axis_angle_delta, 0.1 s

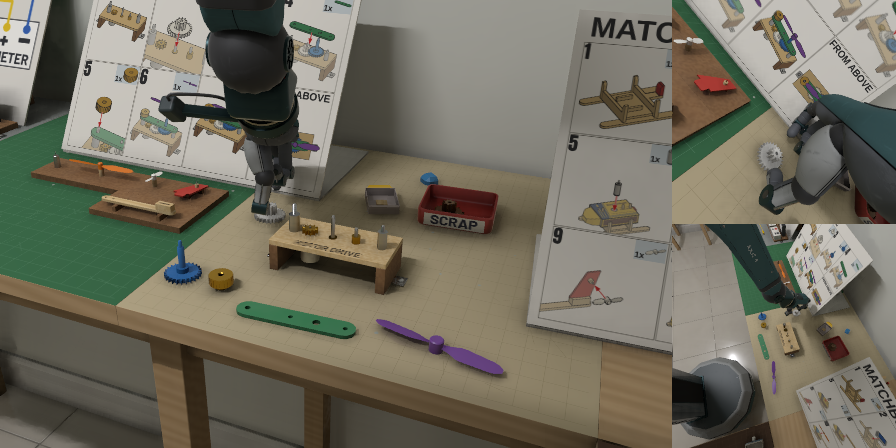R 642 113 21, 0 0 -100, 99 16 0, 31, tips 16 15 107, 16 78 108, 6 44 74. Base. Camera -12 -189 364, 84 28 -46, 33 -94 2

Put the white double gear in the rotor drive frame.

position: 0.1 0.1 -0.9; rotation: -0.75 -0.29 -0.59 0.1; gripper: 3.1; thumb: 0.0 0.0 0.0; index: 0.0 0.0 0.0; middle: 0.0 0.0 0.0
base: 0.0 0.0 0.0
